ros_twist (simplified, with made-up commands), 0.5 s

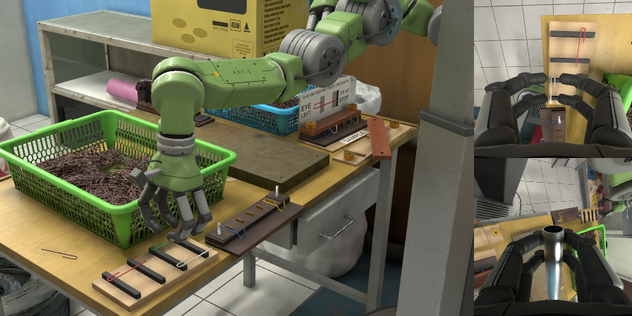R 225 144 280, -45 45 -77, -11 83 55, 0, tips 19 -7 146, 18 2 145, -18 4 145, -18 -4 145. L -10 634 90, -4 11 -99, 95 31 0, 16, tips 18 16 130, 18 -16 131, -18 -16 130, -18 16 131. Base. Camera -819 983 621, 79 -46 -41, -51 -86 -1

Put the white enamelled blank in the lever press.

right_twist: {linear: {x: 0.000, y: 0.000, z: 0.000}, angular: {x: 0.00, y: 0.00, z: 0.00}}
right_gripper: {position: 0.000}
right_thumb: {thumb_x: 0.000, thumb_y: 0.000, thumb_z: 0.000}
right_index: {index_x: 0.000, index_y: 0.000, index_z: 0.000}
right_middle: {middle_x: 0.000, middle_y: 0.000, middle_z: 0.000}
right_ring: {ring_x: 0.000, ring_y: 0.000, ring_z: 0.000}
left_twist: {linear: {x: 0.002, y: 0.000, z: -0.069}, angular: {x: 0.00, y: 0.00, z: 0.00}}
left_gripper: {position: 0.016}
left_thumb: {thumb_x: 0.000, thumb_y: 0.000, thumb_z: 0.000}
left_index: {index_x: 0.000, index_y: 0.000, index_z: 0.000}
left_middle: {middle_x: 0.000, middle_y: 0.000, middle_z: 0.000}
left_ring: {ring_x: 0.000, ring_y: 0.000, ring_z: 0.000}
cmd_vel: {linear: {x: 0.000, y: 0.000}, angular: {z: 0.000}}
